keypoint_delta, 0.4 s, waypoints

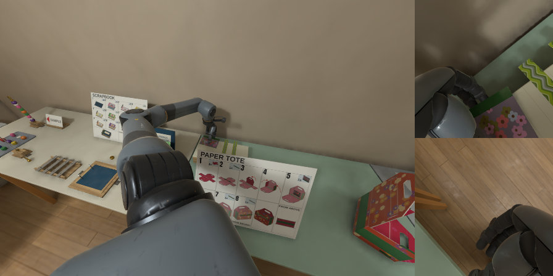R 459 486 -112, 12 66 74, 3 75 -67, 28, tips 17 25 124, 26 69 124, 6 69 125, -13 40 67. L 23 584 622, -10 93 -36, -24 -38 -89, 54, tips 17 -13 124, 27 -83 125, 6 -83 125, -13 -40 66. Base. Head 65 43. Camera 661, 0 68 73, 100 0 0

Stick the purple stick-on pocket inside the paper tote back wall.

R500500500500503497500497503t500501499i500500500m500500500r500500500 L501489503502504510497495489t500494500i500507500m500506500r500500501 B500500500 E500500
